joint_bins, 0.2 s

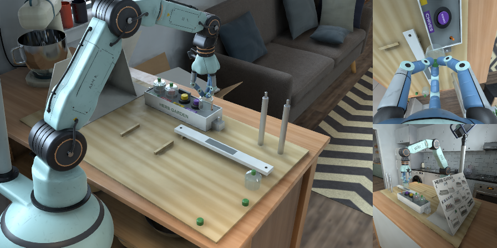R joints 10 24 82 1 65 38, 533 -97 168, 2 -1 -100, 66 -75 2, 9, tips 0 -11 146, 11 7 146, -11 7 146. Torso joints 280. Base. Camera -556 -840 889, 67 51 -54, 60 -80 0

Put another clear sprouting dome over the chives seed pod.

112 137 117 125 129 145 0 128 128 128 128 128 128 128 128 128 128 128 128 128
